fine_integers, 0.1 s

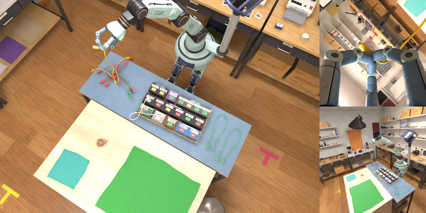R 637 -237 657, 83 -34 -44, 19 92 -34, 0, tips 0 -7 131, 8 3 135, -8 2 135. Base. Camera 1095 351 1626, -34 -18 -92, -52 85 2
63744,-23734,65696,-25,20613,-4856,0,0,-666,13057,825,267,13463,-821,241,13464,0,0,0

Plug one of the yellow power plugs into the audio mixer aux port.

63740,-23731,65706,-28,20613,-4861,2603,0,1200,11371,-2171,-1262,9832,2276,-1297,9740,11,-4,0
